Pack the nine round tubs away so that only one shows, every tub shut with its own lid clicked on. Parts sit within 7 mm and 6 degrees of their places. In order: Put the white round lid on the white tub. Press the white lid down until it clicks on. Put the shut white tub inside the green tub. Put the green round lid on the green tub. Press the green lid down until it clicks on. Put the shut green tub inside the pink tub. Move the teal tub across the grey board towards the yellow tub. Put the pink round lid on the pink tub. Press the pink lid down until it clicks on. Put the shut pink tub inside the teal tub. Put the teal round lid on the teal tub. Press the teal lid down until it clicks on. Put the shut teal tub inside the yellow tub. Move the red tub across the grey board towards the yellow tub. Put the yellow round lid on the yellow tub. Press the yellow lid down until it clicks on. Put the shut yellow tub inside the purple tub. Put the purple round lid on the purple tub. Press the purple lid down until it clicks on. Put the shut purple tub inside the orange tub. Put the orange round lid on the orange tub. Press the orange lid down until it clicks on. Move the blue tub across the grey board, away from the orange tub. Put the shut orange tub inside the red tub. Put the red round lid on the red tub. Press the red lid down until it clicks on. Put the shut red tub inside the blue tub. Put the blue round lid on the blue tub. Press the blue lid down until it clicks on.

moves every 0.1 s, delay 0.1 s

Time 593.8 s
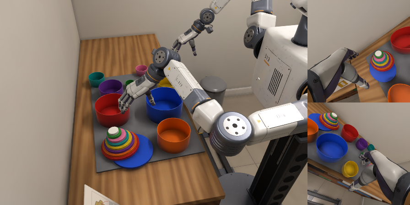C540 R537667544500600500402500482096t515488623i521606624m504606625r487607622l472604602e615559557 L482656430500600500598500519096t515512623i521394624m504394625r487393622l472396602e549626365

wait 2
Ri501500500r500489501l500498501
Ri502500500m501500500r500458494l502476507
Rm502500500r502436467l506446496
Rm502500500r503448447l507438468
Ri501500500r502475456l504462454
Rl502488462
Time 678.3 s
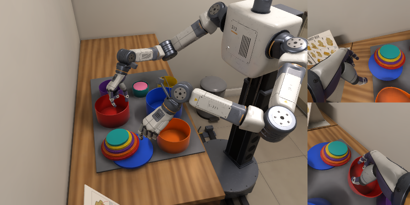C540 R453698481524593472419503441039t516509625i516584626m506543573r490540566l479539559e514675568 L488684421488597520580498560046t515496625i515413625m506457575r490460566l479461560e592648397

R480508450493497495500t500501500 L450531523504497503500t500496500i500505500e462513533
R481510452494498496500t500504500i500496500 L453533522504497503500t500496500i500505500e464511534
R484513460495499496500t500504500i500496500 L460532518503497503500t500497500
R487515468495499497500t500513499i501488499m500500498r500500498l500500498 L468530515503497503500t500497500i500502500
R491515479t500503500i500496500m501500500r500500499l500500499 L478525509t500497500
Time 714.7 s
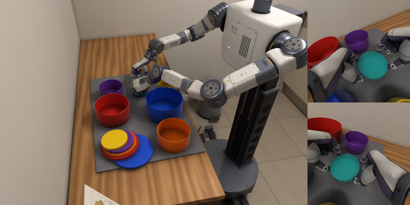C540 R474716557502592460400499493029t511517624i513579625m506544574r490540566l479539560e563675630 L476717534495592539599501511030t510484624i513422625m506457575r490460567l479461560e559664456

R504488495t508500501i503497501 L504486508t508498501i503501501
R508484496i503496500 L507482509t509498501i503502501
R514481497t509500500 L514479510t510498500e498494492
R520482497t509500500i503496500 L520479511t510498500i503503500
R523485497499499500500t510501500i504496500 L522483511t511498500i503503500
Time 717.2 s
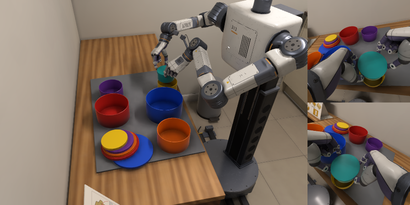C540 R508696562523591465415502448029t510517624i513579625m506544566r490542559l478541554e582659643 L521696543480593532583498556030t510484624i513422625m506456568r490460561l479460555e562669461

Lr500499500
Rt506505500i502493500
R505500495499498499500 Lm500500501l500501501
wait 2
R505506494 L499505505
R505513494500498499500 L499511504
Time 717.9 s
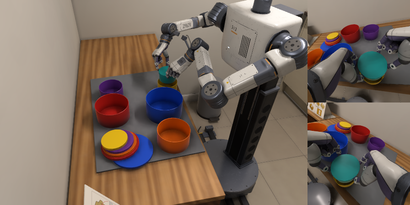C540 R509697562524591465416502446029t510517624i513579625m506544566r490542559l478541554e583659643 L522697543480593532582498557030t510484624i513422625m506457569r490459561l479460555e562669462

R505521494 L499519504e510513499
R505525494 L498524504502502500500e515520501
R504527495499497499500 L499525504502503500500e519525501
R504524495499496500500 L499523504502504501500e519523501
R504518495499496500500 L499516504501504501500e516518501
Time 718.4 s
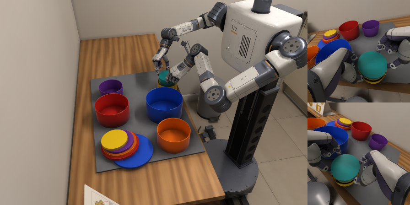C540 R509707562525591466416502445029t510517624i513579625m506544566r490542559l478541554e582661642 L522707543481593533583497556030t510484624i513422625m506457569r490459561l479460555e569678461

R502513497499495500500 L499512502501505501500e513514498
R494509508499489499500 L504505492501511501500e513511481
R485504518500483499500t502505500 L509501482501517501500
R484501517500486500500t502504500 L508500481501514501500t501496500i502505500m500500499
R490499509t501496501i500503501m500499507r500498506l500498505 Lt501502500i500497500m500500506r500501505l500501505
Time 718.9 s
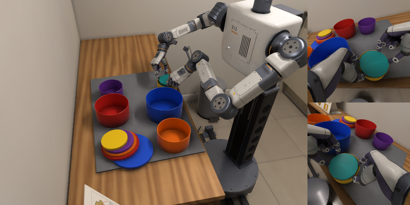C540 R506712566530591470426502433022t514521624i515573625m506544566r490542559l478541554e575659643 L524711539485592536590498543024t515481624i515427625m506457569r490459561l479460555e575682451

Rr500500504
Ri500504500m500500506r500500504
Rm500501503r500500502 Lt500501500
Rl501500501
Rr500500502
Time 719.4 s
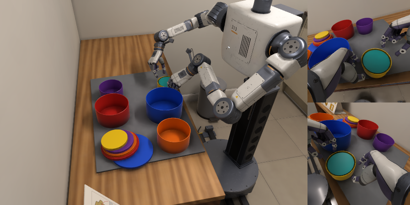C540 R505711567530591470428502431028t515517625i515577625m506543574r490541564l478539559e575659643 L525711537486592537592498540028t515483624i515423625m506457575r491460566l478461560e575682450

R500493500r500499502 L500493500
R500484500 L500484500
R500473500 L500473500
R500466500 L500467500
R500466500 L500468500e488489504
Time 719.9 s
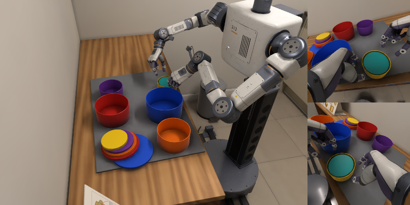C540 R505705567530591470428502431029t515517625i515577625m506544575r490540566l479539559e575657644 L525704537486592537592498540028t515483624i515423625m506457575r491460566l478461560e573681451

R500472500 L500473500
R500483500 L500483500
hold
L500498500
R500500500
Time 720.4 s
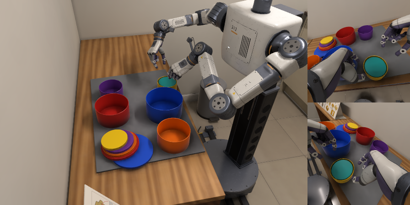C540 R505695567530591471428502431029t515517625i515577625m506544575r490540566l479539559e575656644 L525695537486592537592498540028t515483624i515423625m506457575r491460566l478461560e570678452

L500500500
B500500497
B500500485
B500500467
B500500450
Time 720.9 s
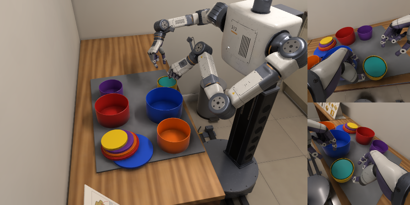C540 R506695570530591470426502433029t515517625i515577625m506544575r490540566l479539559e580656646 L525695540487592537593498538028t515483624i515423625m506457575r491460566l478461560e567678455

B500500441
B500500439
B500500445
B500501460
B500501478
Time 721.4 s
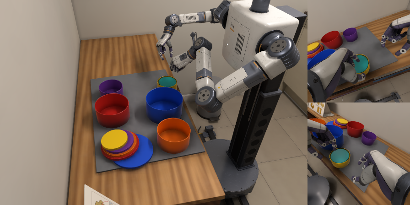C540 R518695593523591464414502449029t515517625i515577625m506544575r490540566l479539559e604656652 L530695559495592539598498519028t515483624i515423625m506457575r491460566l478461560e555678467

hold
hold
hold
hold
hold
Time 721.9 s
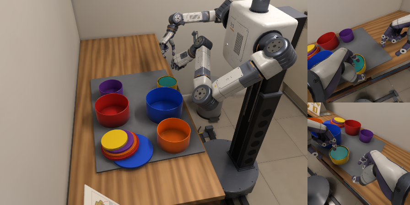C540 R519695594522591464413502451029t515517625i515577625m506544575r490540566l479539559e606656652 L531695561496592539599498516028t515483624i515423625m506457575r491460566l478461560e554678467

R497504491500502501500 L496500490500499500500t500501500e494493489
R491508480501503501500t500498499i500502500 L491500478499498500500t500502500i500498500e489487478
R483511466502504501500 L482500464e485478462
R476511458502504501500t500497500i500503501 L477500456499498500500t500503500i500497500e487476454
R472510457501504501500i500502500 L472500454499498500500e493479452
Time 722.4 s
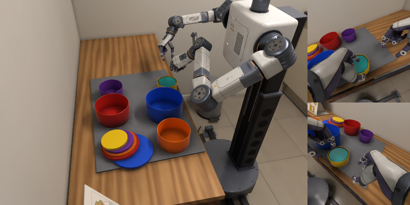C540 R515698586520591465411502454031t515515624i515578625m506544575r490540566l479539559e596653654 L527695552494592538598498518031t515485624i515422625m506457575r491460566l478461560e550671455

R472509460501504501500i500501500 L472500456499498500500
R472507465501504501500t500498500i500502500e446486500 L473500460499498500500t500502500i500498500
R474506470501503501500e460510491 L475500464
R474504472500503502500e473538480 L475500467499499501500
R473504470500503501500t500498500i500502500e476551473 L474500468499499501500t500503500i500498500
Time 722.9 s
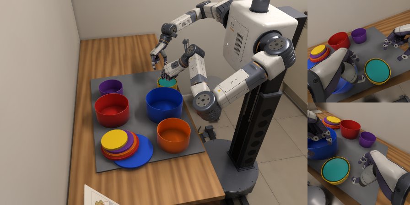C540 R502702569517592465409501459035t515512624i515581626m506544575r490540566l479539559e575653652 L514695532493593537598499521035t515487624i515419625m506457575r491460566l478461560e551666437

R467503465501503501500e469553465 L468501462499498500500t500502500i500498500
R461501461501503501500t500497500i500503500 L461500456499498500500t500504500i500496500
R456499458501503502500 L456501453499498500500i500497500
R454498459501503501500t500496500i500504500 L455501454t500504500i500496500e508485473
R453497461501503501500 L454500456499498501500i500498500e506485478
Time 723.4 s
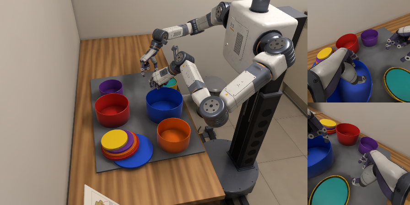C540 R485703552514593465407500463040t515509624i515585626m506544575r490540566l479539559e557674633 L498696513492593535597499524041t515491624i515415625m506457575r491460566l478461560e555661423

R453496463501503501500t500496500i500504500 L453499457499498501500t500503500i500497500e504485482
R452495464501503502500 L453500458e502487487
R451493465501503502500t500496500i500503500 L452500458499498500500t500504500i500496500e500488491
R450492466501503502500 L451500459t500503500e497489496
R450492467501503501500t500496500i500504500 L450500460499498501500t500504500i500496500e495490500
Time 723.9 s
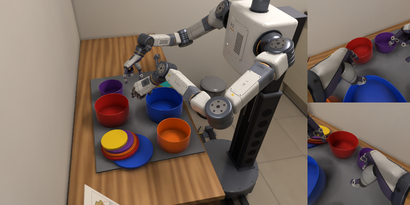C540 R463701534511593466405500467047t515504625i515590626m506544575r490540566l479539559e538678610 L476696493491594533596500526048t515496624i515410625m506457575r491460566l478461560e556654417

R450492468501503501500i500503500 L451501462e492490504
R452492470t500497500i500503500 L453501464499498501500t500503500i500497500e491491507
R458495474501502501500 L459503469e490493510
R466500479501502501500t500498500i500502500 L466506474t500502500
R476505485 L476509482
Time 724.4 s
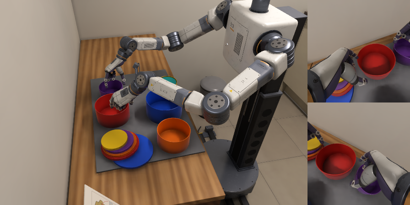C540 R442697520510594467405500470053t515500625i515593626m506544575r490540566l479539559e525672592 L456696476490594532596501528053t515500624i515406625m506457575r491460566l478461560e553651420

R485508491500501501500 L485510488
R493506497 L494507495
R497502500500501501500
hold
hold
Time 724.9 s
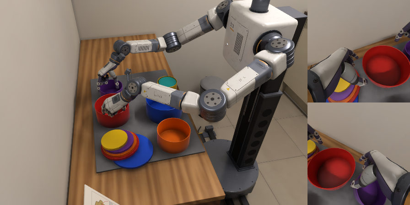C540 R435700516508594468404499472055t515499625i515595626m506544575r490540566l479539559e522669585 L449699471490594532596501528054t515501624i515406625m506457575r491460566l478461560e551651423

R501510499t500502500i500499500 L500510501t500498500i500503500
R501519498t500503500i500498500m500500499r500500499 L499519501t500496501i500504501m500500499l501500499
R502522498t500505501i500496501m500500497r500500497l500501498 L499522502500499500500t500494501i500506501m500500497r499500498l501500498
R501518498t500501500i500499500m499500500r499500500l500500501 L499517502t500498500i500502500m500500499r499500500l500500499
R501513498t500504500i500496500m500500499r500501499l500500499 L500513503t500497500i500504500m500500498r500500498l500499498
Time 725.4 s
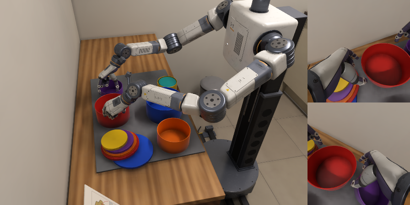C540 R436705515508594468404499472050t515503625i515592626m506544573r490540565l479539558e523672584 L448705471489594532596501529048t515496625i515411626m506456573r490460565l479461559e551654425

R501509497t500498500i500502500m500500501r500500501l500500501 L500509504m500500497r500499498l500499498
R502504494t500504500i500497500m500500499r500501499l500500499 L498505506t500502500i500497500m500500502r500500501l500500501
R502503491t500501500i500499500m500500501r500500501l500500501 L497503508m500500503
R503501490t500504500i500495500m500500498r500500499l500500499 L497501510r500500502l500500502
R503500490t501503500m500500497r500500497l500501498 L498500510t501501499r500500501
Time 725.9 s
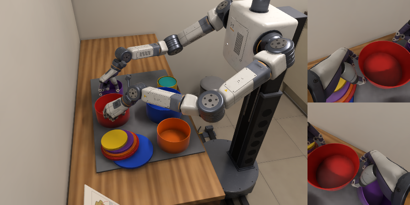C540 R436709513508594468404499472048t514504625i514590626m506544573r490540565l479539559e524673582 L448709474489594531596501529050t513498625i515409626m506457574r490460565l478461559e550655427

R503499492 L498498508t503498500i501501500m500500499
R502497493m500500497r500500497l501501498 L498496507t504496501i502504501m500500497r500500498l501500498
R502495494m500500497r500501498l501500498 L499494506r500500497
R502492494r500501498l500500498 L499492506m500500497l501500497
R502489494 L500488506m500500497r500500497e498493498
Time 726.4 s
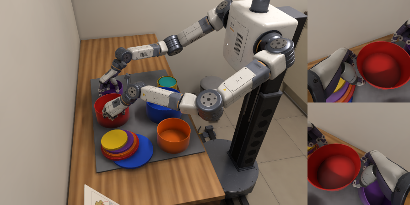C540 R436708512508595468404499473047t511505624i512591625m506544568r490541561l479540555e523672582 L447708475489595531595501530050t510498624i513409626m506456572r490460563l479461558e550655428

R502486494 L500485506i502504500m500500497l500500498
R502485494 L500484507
R502487495 L500486507m500500498r500499498l500499498
R502491495
L499494506
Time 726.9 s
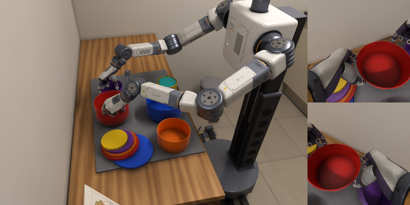C540 R436702512508595468404499473047t510505624i512591625m506544568r490541560l478540555e522671582 L447703475489595531595501530050t510498625i512409625m506456568r490460560l479460555e549652426

hold
hold
hold
R503491497 L501490509
R504482500 L502481512
R506470505 L503469517
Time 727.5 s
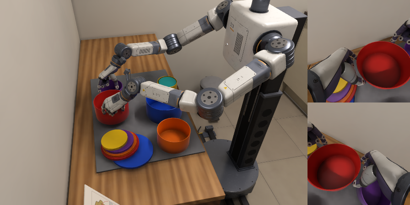C540 R436701513508595469404499473047t510505624i512591625m506544568r490541560l478540555e522670583 L447701475489595531595501530050t510498625i512409625m506456567r490459560l479459554e549651426

R508464511 L505463523
R511461523 L508460534e491484506
R514465534 L512463545e489484511
R518475544 L516475556e488490518
R520487550 L518486562
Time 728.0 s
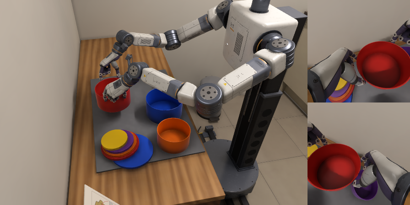C540 R440685524507595468404498473047t510505624i512591625m506544568r490541560l478540555e523668596 L451685487489594531595501530050t509498624i512409625m506456567r490459560l479459554e545645429

R521495554 L519494565
R521498554 L519497565
R521499553 L519498565e488500535
R522500553 L519499564
R522500553e528493544 L519498564
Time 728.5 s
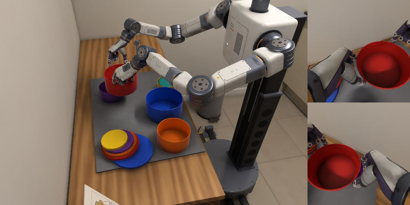C540 R448683551507595468404498473047t510505624i512591625m506544568r490541560l478540555e534669617 L459684514489595531595501530050t509498624i512409625m506456567r490459560l479459554e540646443

R521501554 L520499565e490495542
R521504554 L520502565e489483542
R520509551i503497501 L519507562e491481541
R518522544 L517521555e496495541
R515535535 L513533545
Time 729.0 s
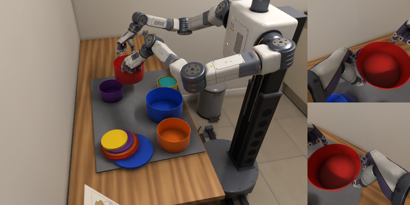C540 R457685578507595468404498473047t510505624i512592625m506544568r490541560l478540555e549664635 L467686541489595531595501530050t509498624i512409625m506456567r490459560l479459554e536642461

R511542522i503496501 L509541533
R508542513 L506541524
R506537505 L504535516
R505532501 L504529512
R503523498 L503520509
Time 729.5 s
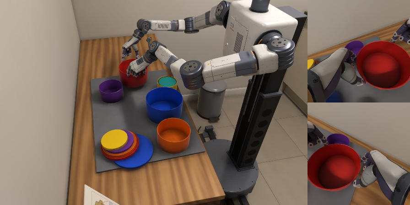C540 R460703589508595468404499473047t510506624i512592625m506544568r490541560l478540555e557668638 L470704552489595531595501530051t508498624i512409625m506456567r490459560l479459554e539651471

R502516497 L502514506r500499500
R500509502t505500501i503497501m500500501r500500501l501500501 L503507499t506498501i503502501m500500501r500500501l500500501
R498504508t505496500i503500500m500500504r500500502l500500502 L504503492501501500500t506501500i503499500m500500504r500501503l501502503
R497501510500499499500t505494500i503502500m500500506r499500504l500500503 L504500489t505503500i503497500m500500506r500502504l500502503
R497500510i502503500m500500505l500500503 L503500490m500500506l500500502
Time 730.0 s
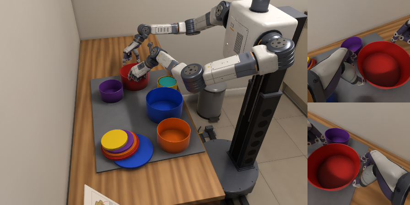C540 R460709591508594468404499472049t514504625i514591626m506544570r490541562l479540556e558669637 L472709551489594532596501529051t513498625i514409625m506457570r490460562l479461556e540654468

Rm500500503r500500502 L502500494r500500502l500500502
Ri500501500r500500502 Lr500500502
R500499501l500499501 Ll500500502
Rr500499501 Lr500499501
Rr500499501 Lr500499501
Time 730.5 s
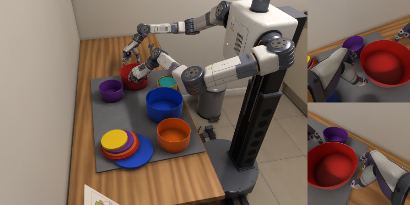C540 R459708593509594468404499472054t515500624i515594626m506543574r490541565l478539559e557668637 L473709549489594532596501529054t515501625i515406625m506456575r490461565l478461559e540654467

hold
R500499499 L499498499
R500491497 L499490497
R499482492t500501500l501500500 L498482492i500501500
R498476479500501500500t500505501i500496501m500500499r500500499 L496476480500501500500t500499500
R497478463499502499500t500501500i500499500m500500501r501500500 L494477466500502499500t500501500i500502500
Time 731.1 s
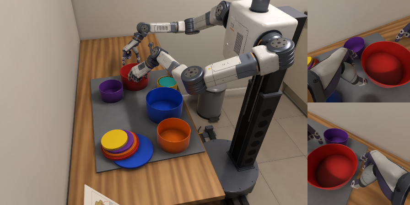C540 R459704592509594468404499472054t515500624i515594626m506543574r490540566l478539559e556667637 L472704547489594531596501529054t515501625i515406625m506456575r490460566l478461559e539652463

R495484449499502499500t500504500i500496500m500500499r500500499 L491483453500503498500t500495501i500506501m500500499r500500499l501500499e499488457
R494491443499502498500t500499499i500500499m500500501r500500501 L490491447t500501500i500502500m500500499r499500500l501500500e503490454
R494497440500502499500t500506500i500496500m500500499r499500500 L489496445500503499500t500496500i500505500e506492454
R494499440500503499500t500499500i500502500m500500501 L489498445500503499500t500499499i500498499m500500501r500500501e509494456
R495501440499503499500i500501500 L489500444499503499500t500496500i500504500m499500500r501500500
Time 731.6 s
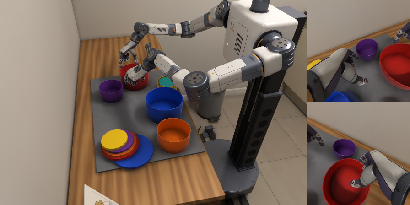C540 R457699567509594467403501475047t515505625i515590626m506543574r490540566l479539559e546672626 L468699524492595532597499525049t515498625i515411625m506456574r490460566l479461559e541647442

R494501440499503499500t500498500i500501500 L490501444500502498500t500499500i500498500m500500501
R494503440499503499500 L490502444500502498500
R494504440499503499500t499499500i500501500 L490502444500503498500i500498500r499500500e514494466
R495504440499502498500t500506500i500495500m500500499 L489503445499503499500e514493469
R495504440500502498500t500502500i500497500 L489503444499503499500t500502500i500501500e514493471
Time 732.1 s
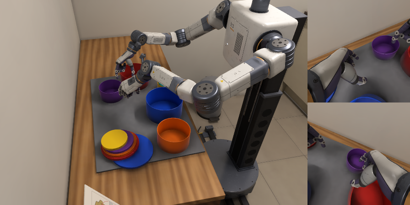C540 R455700539510593465402503480049t515503625i515591626m506543575r490540566l479539559e537678607 L464699498496595532598497521048t515496625i515410625m506457575r490460566l479461559e547645425

R494504440500503499500t500508500i500492500 L489504445t500496500i500506500m500500499e514495474
R494505441499503499500t500499500i500500499 L489504444500502499500t500498500i500502500
R494505440499503499500t500503500i500497500 L490504445500503499500t500494500i500507500r500500499
R495505441499503499500t500498500i500502500m500500501 L490503445500503499500t500499500i500499500r501500500
R495504440 L490504445500503499500t500498500i500503500
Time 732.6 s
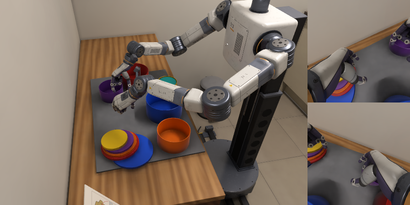C540 R452702510511593464401505484042t515508625i515586625m506543574r490540566l479539559e529679585 L459701472499595531598495517042t515493625i515416625m506456574r490460566l479461559e554644414

R494505441499502499500i500499500 L490504445499502499500i500498500
R494504440499503499500t500500499i500500499 L489504444499502499500r499500500e506497492
R494505440t500499500i500501500 L489503445499502498500t500502500i500499500r499500500
R495504441500503500500t500505500i500495500m500500499 L489503445500503499500t500498500i500505500r499500499
R495505444500503499500t500501500i500498500e493476452 L490504448500503499500t500499500i500501500r500500501
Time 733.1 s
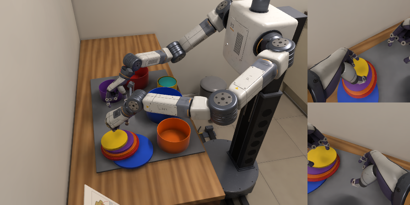C540 R450704482511592462401507488043t515507624i515587625m506543575r490540566l479539559e525673560 L454702445503595530599493513042t515493625i515415625m506456574r490460566l479461559e556643411

R496507451t500505500i500494500e491472461 L492507454t500496500i500505500r500500499
R496509459499502499500t500499500i500502500e491471469 L493509462499502499500t500500499i500498500r500500501
R497511472e494477477 L495511474
R497510482m500500501e497483483 L496511483t500501500
R498507492e499491492 L498508492
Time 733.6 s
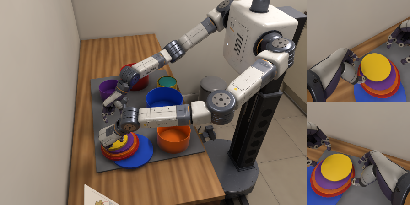C540 R448708462511592462401509491040t515509625i515584625m506543574r490540566l479539559e522661545 L451706427505595530599492510040t515491624i515416625m506456574r490460566l479461559e554646415

hold
R500501500 L500500500
hold
hold
hold
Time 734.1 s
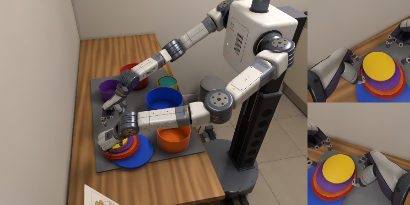C540 R448710460511592461401508491041t515508625i515585625m506543575r490540566l479539559e522661544 L451708426505595530599492510040t515491625i515416625m506456574r490460566l479461559e554646416

R501507499t500504500i500497500e500499500 L501506499t500497500i500503500
R502514499500501500500i500495500m500500499r500500499e500499500 L502513500t500496500i500505500r500500499l500500499
R502517498t500503500i500497500r501500500e500498498 L502518500t500497500i500502500l500501500
R501515498t500503500i500496500e501498496 L501516501t500496500i500504500l500500499
R501512497t500501500i500501500r500500501e501498495 L501513502t500500499i500499500l500500501
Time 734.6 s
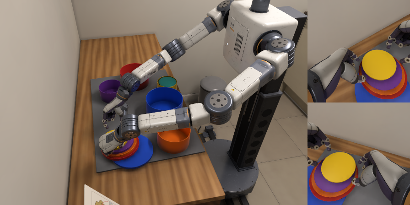C540 R449715460511592461401508492035t515512625i515581625m506543574r490540566l479539559e522660544 L452713425505595530599492510035t515488625i515419625m506456574r490460566l479461559e554648417

R501509496i500501500e501497494 L501509504t500501500
R502505493t500499500e501495492 L500506506
R501501491e501492489 L499502508t500501500
R501500490e502492488 L499501509
R500500492m500500501e502492489 L500501508
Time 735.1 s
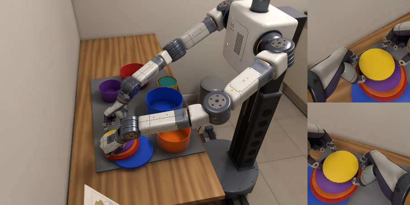C540 R449717457511592461401508492036t514512624i515581625m506543574r490540566l479539559e523657540 L452715428505595530599492510036t514489624i515418625m506456574r490460566l478461560e553650418

R501499493e501494493 L500500506t501499500
R501497495t503501500e499495498 L499498505500501500500
R501495495t504501500e498495501 L499496504t503499500i501502500
R501492496t505501500 L499493505t504499500
R502488496t506501500i502499500 L500490505i502503500
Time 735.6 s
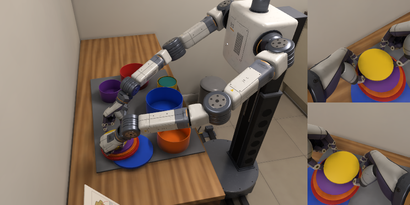C540 R449716456511592462401509492037t512511624i514582625m506543575r490540566l479539559e522655539 L452714428505596529599492510037t512488624i514417625m506456574r490460566l478461560e554649417

R502486497t506502500 L500487505t505499501
R502485496t506502500e494492506 L500486504
R502487496t507502500e494491505 L500488505t506499501i503503501
R501490496 L500493505
Rt508502501i502498501 L500497505t503497500i502505500l500500499
